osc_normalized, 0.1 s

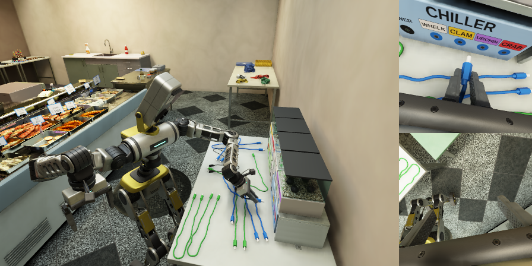R 350 -460 362, 0 0 -100, 0 -100 0, 110. L 569 220 80, 59 33 -74, 48 -88 0, 16. Base. Camera 956 -627 911, -60 66 -45, 75 66 -2

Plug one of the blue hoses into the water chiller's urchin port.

[0.000, 0.000, 0.000, 0.000, 0.000, 0.000, -1.00, 0.066, -0.016, -0.052, -0.005, 0.001, 0.002, 0.99, 0.000, 0.000, 0.000]
